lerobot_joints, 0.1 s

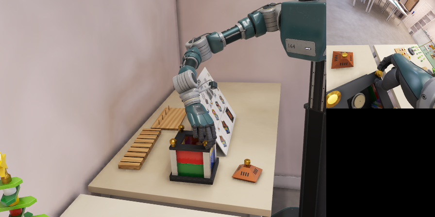R joints 70 27 -84 75 98 -53 -42, 587 27 160, 0 0 -100, 15 99 0, 29, tips 15 25 124, 23 69 125, 7 69 126, -10 40 65, -22 39 58. Torso joints 823. Base. Camera 1222 891 714, -45 -81 -36, -85 51 -9
{"j1.pos": 70.5, "j2.pos": 26.5, "j3.pos": -83.5, "j4.pos": 74.6, "j5.pos": 97.8, "j6.pos": -53.4, "j7.pos": -42.4, "grip.pos": 31, "thumb_x.pos": 14.6, "thumb_y.pos": 24.6, "thumb_z.pos": 124.4, "index_x.pos": 23.5, "index_y.pos": 68.8, "index_z.pos": 124.9, "middle_x.pos": 6.7, "middle_y.pos": 69.3, "middle_z.pos": 125.8, "ring_x.pos": -9.9, "ring_y.pos": 40.5, "ring_z.pos": 65.3, "little_x.pos": -21.7, "little_y.pos": 39.4, "little_z.pos": 58.4, "t1.pos": 823.4, "forward.pos": 0.0, "left.pos": 0.0, "turn_left.pos": 0.0}

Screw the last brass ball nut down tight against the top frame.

{"j1.pos": 70.3, "j2.pos": 18.8, "j3.pos": -79.5, "j4.pos": 59.6, "j5.pos": 107.2, "j6.pos": -70.6, "j7.pos": -74.0, "grip.pos": 20, "thumb_x.pos": 14.6, "thumb_y.pos": 29.5, "thumb_z.pos": 124.4, "index_x.pos": 23.5, "index_y.pos": 65.8, "index_z.pos": 125.8, "middle_x.pos": 6.6, "middle_y.pos": 62.9, "middle_z.pos": 125.3, "ring_x.pos": -9.9, "ring_y.pos": 40.5, "ring_z.pos": 65.5, "little_x.pos": -21.2, "little_y.pos": 39.0, "little_z.pos": 59.2, "t1.pos": 823.4, "forward.pos": 0.1, "left.pos": 0.0, "turn_left.pos": 0.0}
